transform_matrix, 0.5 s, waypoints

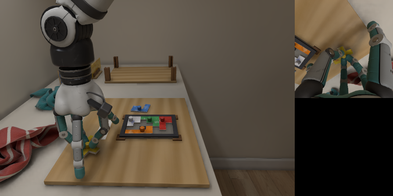R 698 9 38, 0 0 -100, 100 1 0, 7, tips 0 -11 146, 90 -30 144, 7 10 146, -7 10 146, -100 -32 140. Camera 475 367 322, 20 -89 -40, -98 -21 -2
matrix: -0.009 1.000 -0.002 0.698 1.000 0.009 0.000 0.009 0.000 -0.002 -1.000 0.038; gripper: 0.007; thumb: 0.000 -0.011 0.146; index: 0.090 -0.030 0.144; middle: 0.007 0.010 0.146; ring: -0.007 0.010 0.146; little: -0.100 -0.032 0.140

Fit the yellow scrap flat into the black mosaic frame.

matrix: -0.450 0.893 0.000 0.675 0.893 0.450 -0.002 -0.021 -0.002 -0.001 -1.000 0.063; gripper: 0.000; thumb: 0.000 -0.001 0.139; index: 0.090 -0.029 0.145; middle: 0.001 0.002 0.141; ring: -0.002 0.002 0.141; little: -0.100 -0.033 0.140
